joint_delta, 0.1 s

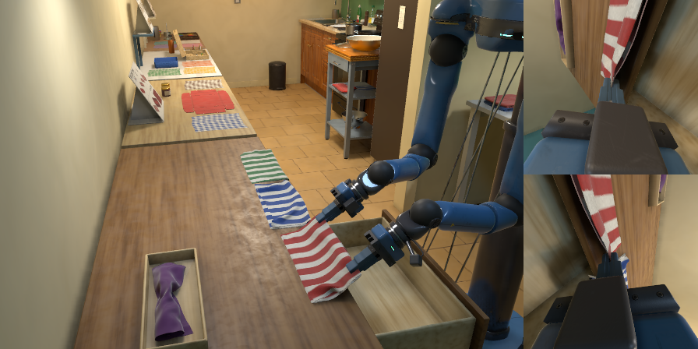R joints -38 9 97 -33 -63 -49, 583 35 859, 80 0 -59, 59 0 80, 3. L joints 11 -3 111 11 -55 -103, 582 279 858, 80 0 -60, -60 0 -80, 3. Torso joints 630. Base. Camera 972 1114 1540, -17 -89 -42, -98 20 -2

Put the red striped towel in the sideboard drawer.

R510529545554402438497 L495536546475370525497 B500500500
